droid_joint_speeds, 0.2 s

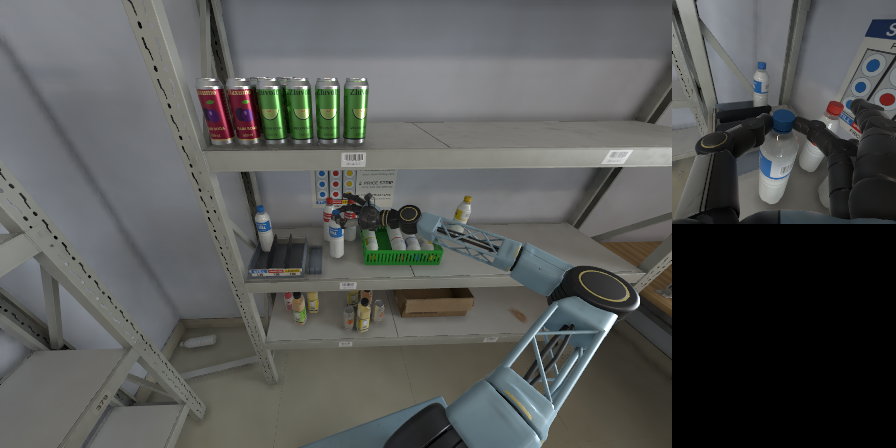R joints 78 80 93 112 -20 17 24, 784 -42 1164, 64 75 -17, 77 -64 10, 22, tips 0 -25 175, 30 95 176, 0 20 177, -30 105 172. Torso joints 480. Base. Head -15 34. Camera 26 179 1651, 80 -22 -56, -27 -96 0

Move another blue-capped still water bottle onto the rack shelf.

[0.00, 0.05, -0.04, 0.03, -0.04, -0.03, -0.02, 0.95, 0.000, 0.000, 0.000, 0.000, 0.000, 0.000, 0.000, 0.000, 0.000, 0.000, 0.000, 0.000, -0.006, 0.000, 0.000, 0.00, 0.00, 0.00]
